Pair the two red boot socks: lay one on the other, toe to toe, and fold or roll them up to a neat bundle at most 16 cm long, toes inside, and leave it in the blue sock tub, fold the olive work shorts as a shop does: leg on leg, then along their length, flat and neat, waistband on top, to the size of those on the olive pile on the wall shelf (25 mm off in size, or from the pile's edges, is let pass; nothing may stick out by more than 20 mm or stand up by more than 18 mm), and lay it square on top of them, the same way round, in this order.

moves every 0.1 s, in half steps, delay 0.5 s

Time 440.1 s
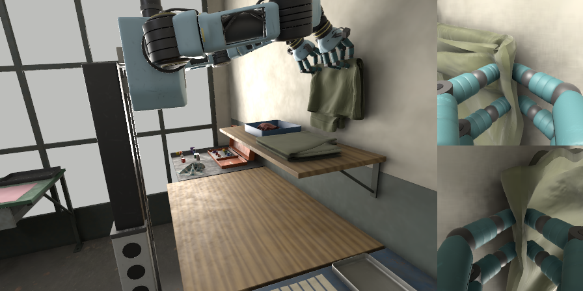C515 R615490468567572519431570481003t518499630i519519630m481521629r481502628e542468392 L605492505567571519569430519004t519505630i519485628m481495627r481513630e502468533

R496516500 L497516499500500500500
R496524500 L496522500
R494526499501500502500 L496524500501500502500
R491522497 L490522499
R485518495 L485520495
R477514494 L480516494
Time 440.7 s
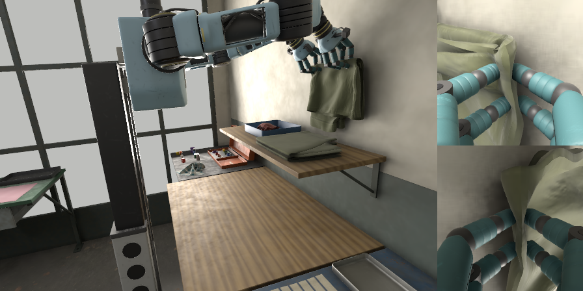C515 R615490468567571519431570481003t518499630i519519630m481521629r481502628e542468392 L605493505567571519569430519004t519505630i519485628m481495627r481513630e502468533

R474512493 L475512495
R471512492 L472510494
R471510492 L471510492e493498512
R470510491e500498486 L471508492
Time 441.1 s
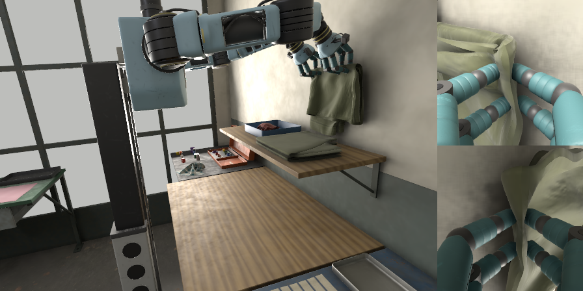C515 R615495469567572519431569481003t518499630i519519630m481521629r481502628e542470392 L605497505567572519570431519004t519505630i519485628m481495627r481513630e502470534

R472508490499500498500e500496486 L471506492
R470506491e500500486 L471506492499500498500
R470506491e500506486 L471506492
R471506492e500506488 L471508492
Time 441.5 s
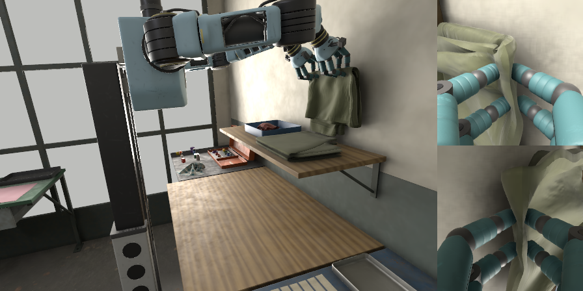C515 R611497468567572519431570481003t518499630i519519630m481521629r481502628e542471389 L601499504567572519570431519004t519505630i519485628m481495627r481513630e501472536

R471506492 L471506492
R471504492501500497500 L471506492502500499500
R470506491 L471504492
R473510491 L474510493501500497500
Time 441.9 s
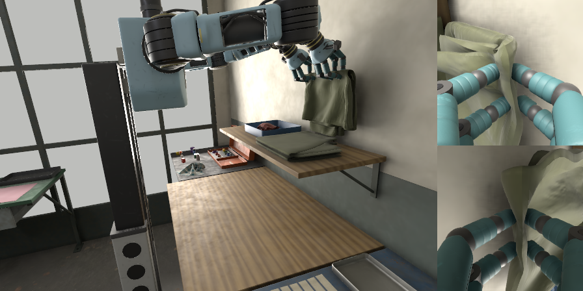C515 R607499466567572519431570481003t518499630i519519630m481521629r481502628e542471385 L597501503567572519569430519004t519505630i519485628m481495627r481513630e499471539

R476514492 L475514495
R477518494502500499500 L480518494501500497500
R480518494 L481520496
R480520494501500497500 L481520496
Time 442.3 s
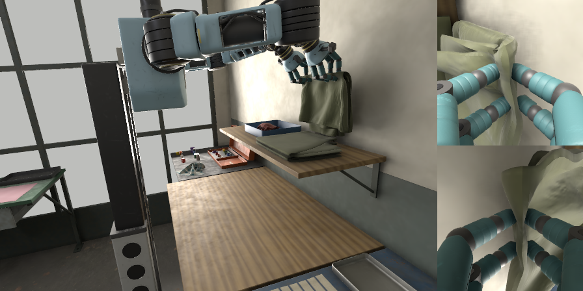C515 R603500465568571519431570481003t518499630i519519630m481521629r481502628e542472383 L593502502567571519569430519004t519505630i519485628m481495627r481513630e498472541

R482520495 L482520495501500497500
R485514495 L486514497
hold
hold
